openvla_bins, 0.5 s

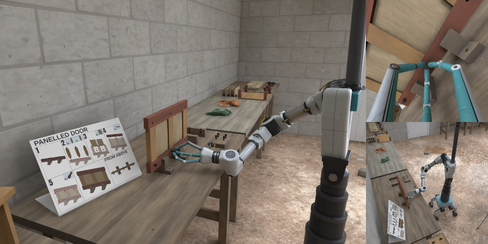R -40 154 1426, -93 -9 36, 1 96 28, 7, tips 0 -11 198, 8 4 198, -8 5 198. Base. Camera 1439, 0 -96 -28

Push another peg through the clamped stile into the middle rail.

120 126 133 128 128 129 47 128 128 128 128 128 128 128 128 128 128 128 128
